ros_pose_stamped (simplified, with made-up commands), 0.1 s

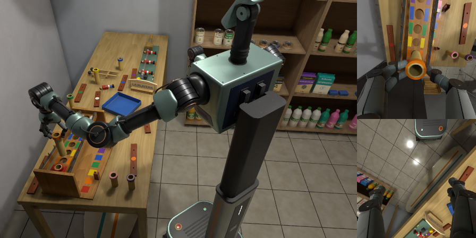R 528 -208 250, 0 0 -100, 0 100 0, 126, tips 0 -75 146, 12 74 147, -12 74 147. L 473 622 332, 0 -1 -100, -62 -78 1, 34, tips 0 26 145, 12 -26 146, -12 -25 146. Base. Camera -534 731 1260, 58 -46 -67, -58 -81 5
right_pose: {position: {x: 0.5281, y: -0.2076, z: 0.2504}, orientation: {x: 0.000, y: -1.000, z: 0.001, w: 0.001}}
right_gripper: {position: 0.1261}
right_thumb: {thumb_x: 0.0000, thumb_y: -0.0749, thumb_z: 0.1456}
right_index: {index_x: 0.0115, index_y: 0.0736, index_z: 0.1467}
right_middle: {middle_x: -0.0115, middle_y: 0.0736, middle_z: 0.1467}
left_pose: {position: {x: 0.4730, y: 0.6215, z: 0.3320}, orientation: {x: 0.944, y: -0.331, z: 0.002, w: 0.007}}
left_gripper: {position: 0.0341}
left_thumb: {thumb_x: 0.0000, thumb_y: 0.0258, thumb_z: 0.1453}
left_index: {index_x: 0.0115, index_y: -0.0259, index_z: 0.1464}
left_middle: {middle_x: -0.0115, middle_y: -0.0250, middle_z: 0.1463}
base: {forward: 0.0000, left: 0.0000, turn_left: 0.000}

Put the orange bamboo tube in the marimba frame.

right_pose: {position: {x: 0.5282, y: -0.2083, z: 0.2501}, orientation: {x: 0.000, y: -1.000, z: 0.000, w: 0.001}}
left_pose: {position: {x: 0.4685, y: 0.6309, z: 0.3144}, orientation: {x: 0.947, y: -0.320, z: 0.000, w: 0.003}}
left_gripper: {position: 0.0193}
left_thumb: {thumb_x: 0.0000, thumb_y: 0.0151, thumb_z: 0.1423}
left_index: {index_x: 0.0115, index_y: -0.0170, index_z: 0.1444}
left_middle: {middle_x: -0.0115, middle_y: -0.0170, middle_z: 0.1443}
